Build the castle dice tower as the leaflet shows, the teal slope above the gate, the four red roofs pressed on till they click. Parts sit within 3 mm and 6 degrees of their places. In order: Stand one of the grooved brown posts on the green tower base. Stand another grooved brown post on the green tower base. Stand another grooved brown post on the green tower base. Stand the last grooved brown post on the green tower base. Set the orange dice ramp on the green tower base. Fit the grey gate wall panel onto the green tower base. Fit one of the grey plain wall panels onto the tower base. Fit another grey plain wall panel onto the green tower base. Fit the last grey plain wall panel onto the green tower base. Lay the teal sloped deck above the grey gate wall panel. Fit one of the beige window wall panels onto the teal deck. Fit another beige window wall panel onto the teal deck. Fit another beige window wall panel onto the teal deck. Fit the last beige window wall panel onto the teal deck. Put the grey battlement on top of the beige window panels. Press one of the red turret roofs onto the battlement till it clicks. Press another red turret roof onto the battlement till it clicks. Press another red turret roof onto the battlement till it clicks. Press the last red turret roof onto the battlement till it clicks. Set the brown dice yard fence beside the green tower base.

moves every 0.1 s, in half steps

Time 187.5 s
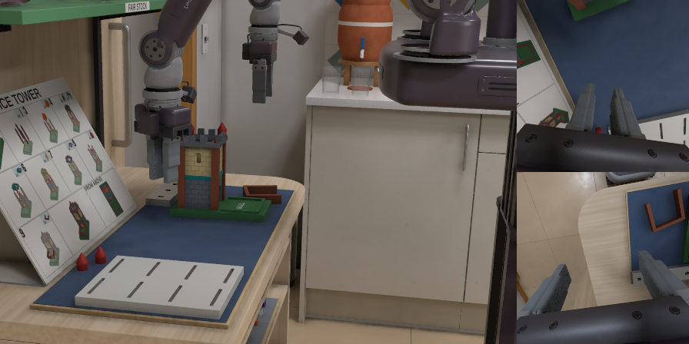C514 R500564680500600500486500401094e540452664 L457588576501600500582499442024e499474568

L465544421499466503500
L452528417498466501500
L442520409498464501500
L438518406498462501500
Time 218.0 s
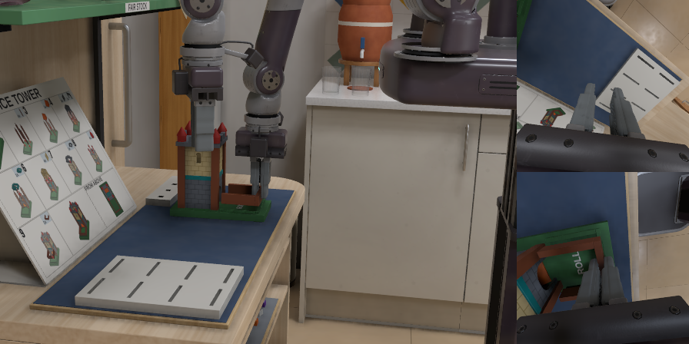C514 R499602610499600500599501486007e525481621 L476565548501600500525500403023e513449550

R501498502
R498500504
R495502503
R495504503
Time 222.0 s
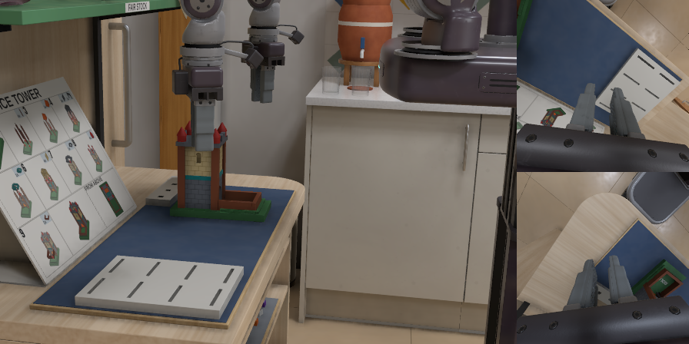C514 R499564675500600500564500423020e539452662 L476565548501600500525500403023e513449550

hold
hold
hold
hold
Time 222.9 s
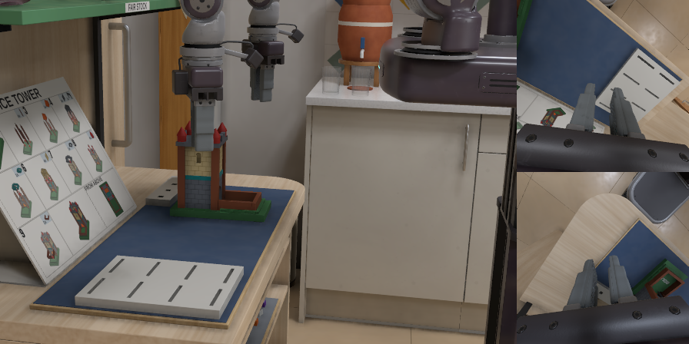C514 R499564676500600500564500423020e539451662 L476565548501600500525500403023e513449550

done
